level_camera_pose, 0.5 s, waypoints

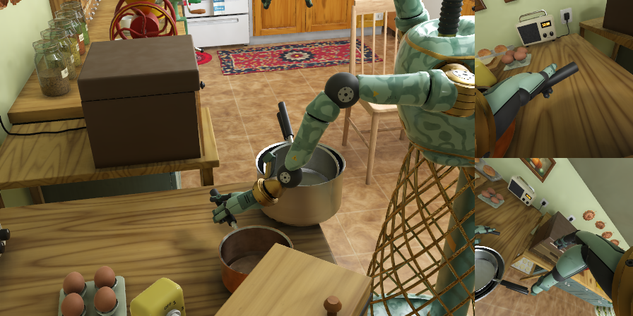R 105 284 1179, 0 100 0, -100 0 7, 81, tips 13 -10 103, 18 89 104, 3 90 105. L -42 727 964, -22 85 48, 90 -1 43, 0, tips 55 -80 68, 18 -58 83, 5 -60 87. Camera 770, -2 51 86, 100 4 0
R526571545500600500400500507081t500500500i500500500m500500500 L489682491478585548590499543000t500500500i500500500m500500500

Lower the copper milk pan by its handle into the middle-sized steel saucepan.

L490682491478585548590499543000i500516483m500513487
